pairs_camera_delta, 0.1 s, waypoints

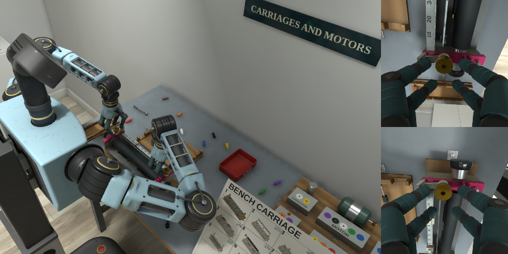R -106 154 1218, -9 71 70, -64 50 -59, 38, tips 18 -28 131, 19 26 131, -19 19 131, -19 -20 132. L -330 0 1384, -9 71 70, -64 49 -58, 38, tips 19 27 131, 19 -26 131, -19 -19 131, -19 20 131. Base. Camera 1039, 3 -75 -66

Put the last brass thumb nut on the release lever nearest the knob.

R: position x=-2 y=+12 z=-13 rotation rx=+1.3 ry=-46.3 rz=-40.6 grip=-6 thumb thumb_x=+0 thumb_y=+4 thumb_z=+0 index index_x=+0 index_y=-2 index_z=+0 middle middle_x=+0 middle_y=+5 middle_z=+0 ring ring_x=+0 ring_y=-5 ring_z=+0 | L: position x=-3 y=+11 z=-13 rotation rx=+1.7 ry=-46.2 rz=-40.7 grip=-5 thumb thumb_x=+0 thumb_y=-3 thumb_z=+0 index index_x=+0 index_y=+2 index_z=+0 middle middle_x=+0 middle_y=-5 middle_z=+0 ring ring_x=+0 ring_y=+4 ring_z=+0 | base forward=+0 left=+0 turn_left=+0.0
